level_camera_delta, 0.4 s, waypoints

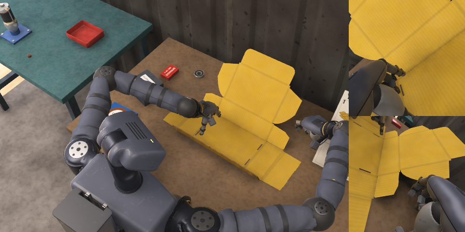R 361 1286 922, -9 99 14, -49 -17 85, 42, tips 15 8 117, 15 85 118, 6 44 74, -10 40 66, -21 39 59. L 24 1324 1045, 2 100 2, -67 3 -74, 67, tips 15 10 124, 15 -101 125, 7 -43 74, -9 -40 66, -21 -39 59. Base. Camera 1370, -7 77 64, 100 9 0

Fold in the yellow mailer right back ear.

R500499500500500500499t499500500i500500500m500500501r500500500l500500500 L525525475500499500499t500500500i500498500m500500500l500500500 B500500500
